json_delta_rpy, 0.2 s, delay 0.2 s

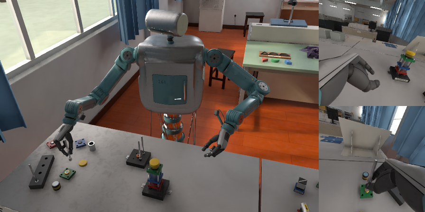R 597 -437 927, 33 32 -88, 75 -66 4, 0, tips 15 38 124, 16 56 125, 7 45 63. L 520 215 934, 19 -76 -62, -97 -25 0, 11, tips 15 -28 124, 15 -66 125, 6 -44 74. Base. Camera 1407 166 1770, -82 -15 -55, -16 99 -4

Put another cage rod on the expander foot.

{"right": {"position": {"x": -13.6, "y": 38.3, "z": -1.1}, "rotation": {"roll": 0.1, "pitch": 0.0, "yaw": 6.6}}}
